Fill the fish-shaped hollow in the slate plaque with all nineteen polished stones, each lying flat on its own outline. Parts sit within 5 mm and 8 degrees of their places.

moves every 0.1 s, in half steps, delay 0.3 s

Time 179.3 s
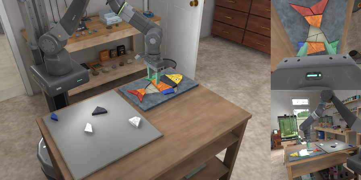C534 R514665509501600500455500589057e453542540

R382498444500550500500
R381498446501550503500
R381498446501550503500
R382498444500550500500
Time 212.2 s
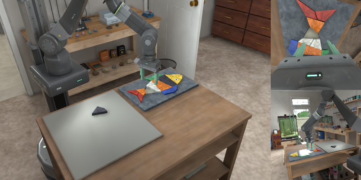C534 R513667513500600500424500565075e455543542

R419496437499568502500
R419498437499568502500
R418498439500568500500
R418498439500568500500
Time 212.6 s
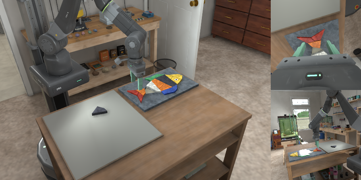C534 R494664497500600500471500596075e443536534

R419498437500568500500
R419502437499568502500
R419504437499568502500
R421506438500566500500
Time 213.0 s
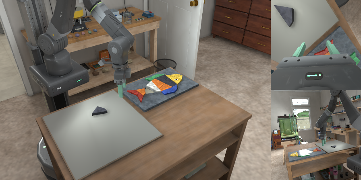C534 R478664485501600500516500599075e437534528

R422508441500564500500
R434512451500556500500
R453512466499540502500
R472510480499522502500
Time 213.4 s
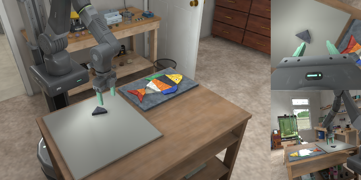C534 R461665471501600501562499578075e430533520

R488504493
R497500501500502500500
hold
hold
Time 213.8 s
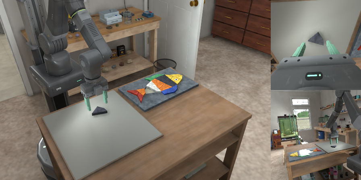C534 R452668464500600500580499559075e427535513

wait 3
R502498501
hold
R499500502
hold
hold
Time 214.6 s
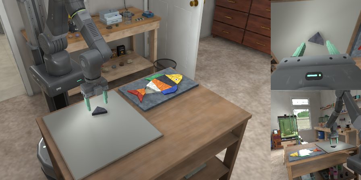C534 R453668464500600501581499559075e427535513

R497512501498498499500
R497524501
R497528501499498502500
R499522502
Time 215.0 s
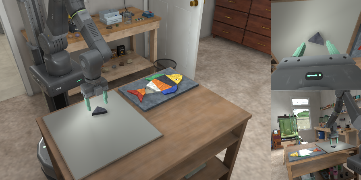C534 R453668464500600500581499559075e427535513

R498518503500500500500
R499512502
hold
R499500502
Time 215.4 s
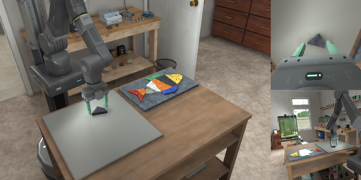C534 R452674464500600500580500560075e430538510

hold
hold
R499498502500500500460
R499498502500500500460
R499500502500500500460
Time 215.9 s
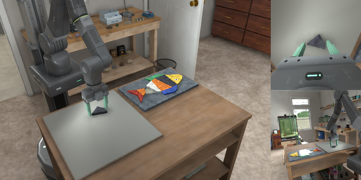C534 R452675465500600500580500560075e431538510

hold
R500500500500500500460
R500500500500500500490
R497498501498500499490
R497492501498500499490
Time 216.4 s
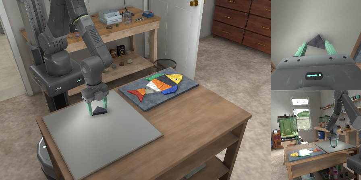C534 R452675465500600500580500560065e431538509

R499484502500500500500
R499476502
R501472503500498500500
R511472509500488500500
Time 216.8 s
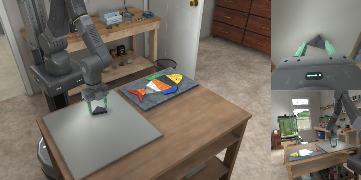C534 R452674465500600500580500560065e430538510

R526474519500476500500
R547478530500456500500
R563480540500440500500
R572484548500432500500
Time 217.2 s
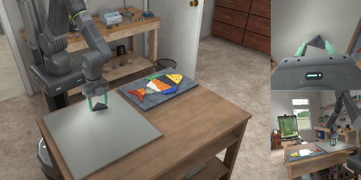C534 R454669466500600500576500565065e428535513

R574488552500428500500
R575492550501426498500
R576496548501428498500
R575498550500428500500
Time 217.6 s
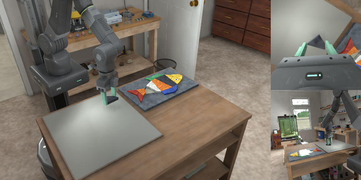C534 R470665476499600499533501594065e434534522

R574498552500428500500
R575498550501428498500
R574500547501426498500
R574502547500426500500
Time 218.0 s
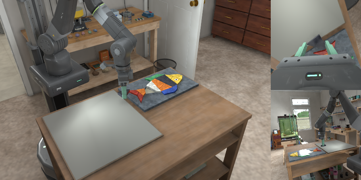C534 R485665485500600499485501599065e439536526

R573506549500428500500
R573510549501430498500
R566514545501434498500
R550516534501450498500
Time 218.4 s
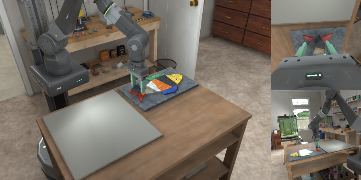C534 R502665496499600500435500576065e447540532

R533516523500466500500
R514512511500484500500
R503506502
R497502501501500498500
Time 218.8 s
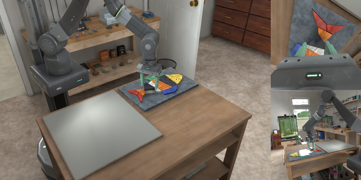C534 R515669504500600500409500542065e456545537

hold
hold
hold
hold
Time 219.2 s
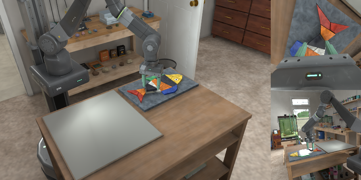C534 R516671505500600500407500538065e458547537

R497496498
hold
R496498500
hold
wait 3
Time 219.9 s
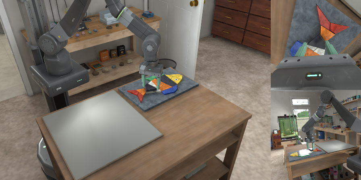C534 R516671505500600500407500538065e458547537

R498502499500498500500
R498506499
R497508501
R496506502
R495504504
R494502506
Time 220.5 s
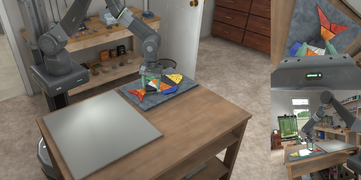C534 R516672505500600500407500537065e458548537

R496502507
R497502505
R496502502
R497502501
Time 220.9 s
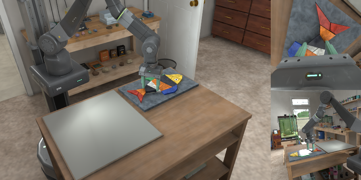C534 R516673506500600500407500537065e459548537

R497502501
hold
hold
hold
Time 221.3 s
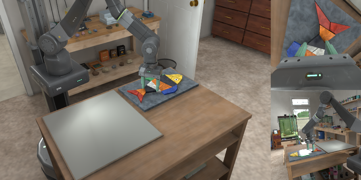C534 R516674506500600500407500537065e459548537

R498498499498500499531
hold
R497498501500500500500
hold
hold
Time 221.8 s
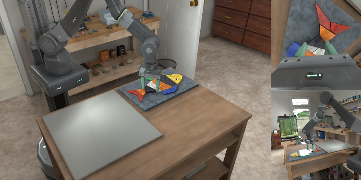C534 R516674506500600500407500537065e459549537

hold
R497490501
R497474501
R490444496
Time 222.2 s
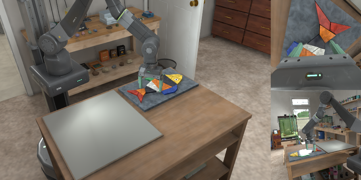C534 R516674506500600500407500537096e459549537

R479410489
R460390477
R441394465
R431412456
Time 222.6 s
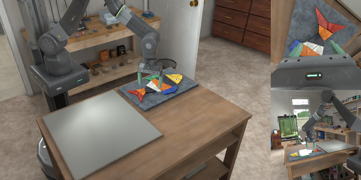C534 R515666506500600500407500537096e456545538

R426432453
R421454452
R421476452
R424492452
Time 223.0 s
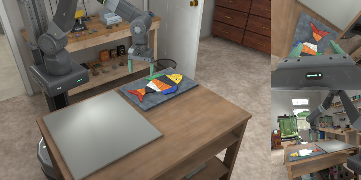C534 R500644496500600500407500537096e436531537

R424498452
R421498452
R421498452
R424498452
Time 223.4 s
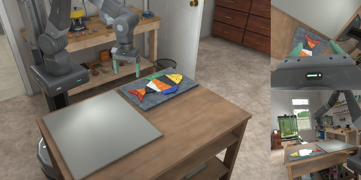C534 R483641486500600500407500537096e426527534

R424500452
R425498455
R426498456
R438500463
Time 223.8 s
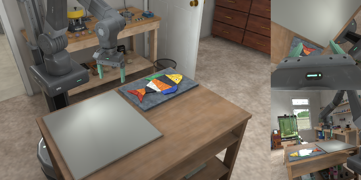C534 R469640476500600500407500537096e421525531

R455500474
R474498486
R489498495
hold
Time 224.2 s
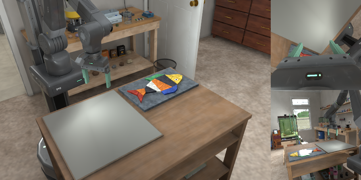C534 R455641467500600500407500537096e415524528

hold
hold
hold
R501500503
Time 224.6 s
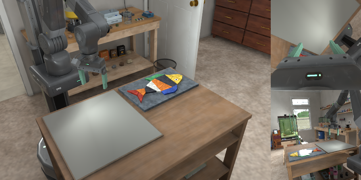C534 R453641466500600500407500537096e413524527

hold
hold
hold
hold
hold
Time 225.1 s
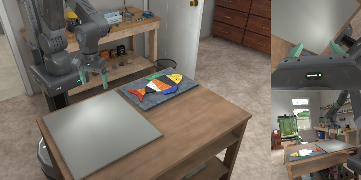C534 R453641466500600500407500537096e414524527

hold
hold
hold
hold
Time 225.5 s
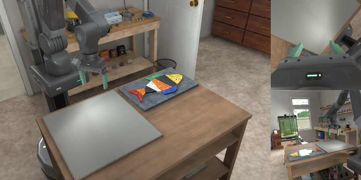C534 R453641466500600500407500537096e414524527

hold
hold
hold
hold
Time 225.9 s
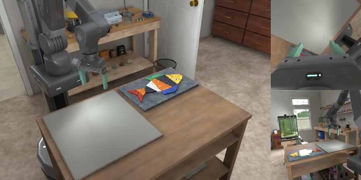C534 R453641466500600500407500537096e414524527

done
